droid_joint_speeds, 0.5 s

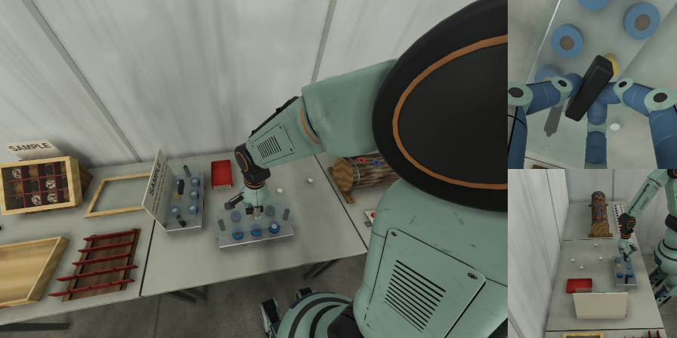R joints -18 7 126 -3 39 26, 335 113 973, -1 0 -100, 100 -9 -1, 10, tips 0 -18 146, 6 9 142, -6 9 142. Torso joints 272. Base. Camera 48 190 1519, 63 -17 -75, -25 -97 0

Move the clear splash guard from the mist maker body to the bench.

[0.08, -0.06, 0.05, 0.01, 0.01, -0.23, 1.00, 0.000, 0.000, 0.000, 0.000, 0.000, 0.000, 0.000, 0.000, 0.000, 0.000, 0.000, 0.000, 0.000]
